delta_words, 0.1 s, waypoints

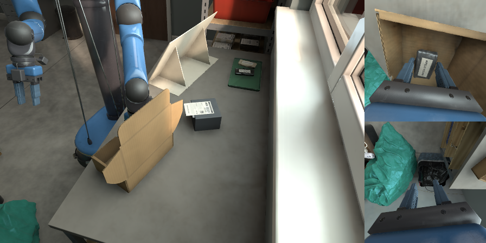R -537 545 646, -8 90 -42, 100 7 -5, 40. L -154 681 576, -7 99 -9, 81 0 -58, 54. Base. Camera 738, 0 71 71, 100 0 0

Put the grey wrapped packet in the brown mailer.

R right 0 tipaway 0 L right 1 down 24 tipaway 0 close 3 B500500500
